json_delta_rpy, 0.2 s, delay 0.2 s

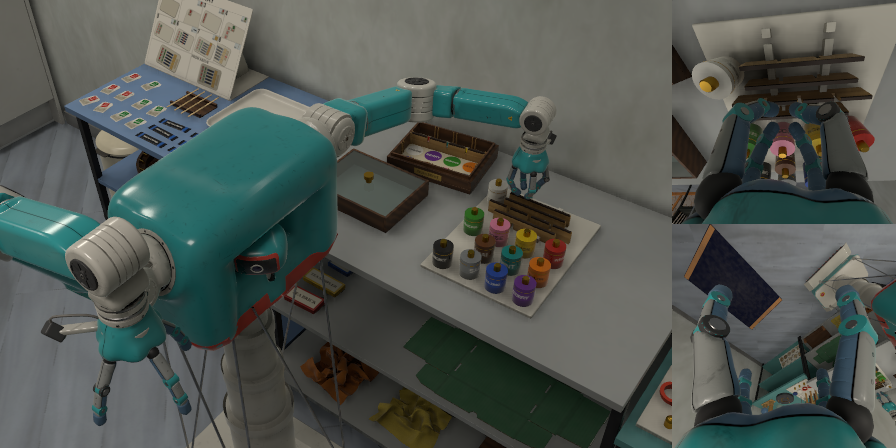R 309 -459 1306, 0 0 -100, 0 100 0, 126, tips 0 -73 123, 72 0 123, 0 72 123, -72 0 123. L 335 657 908, -1 0 -100, 76 65 0, 21, tips 0 17 123, 17 0 123, 0 -17 123, -17 0 123. Base. Camera 916 -810 2109, -48 59 -65, 80 60 -3

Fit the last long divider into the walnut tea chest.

{"left": {"position": {"x": 2.6, "y": -0.9, "z": -8.8}, "rotation": {"roll": 0.0, "pitch": 0.2, "yaw": 0.5}, "grip": 0.17}}
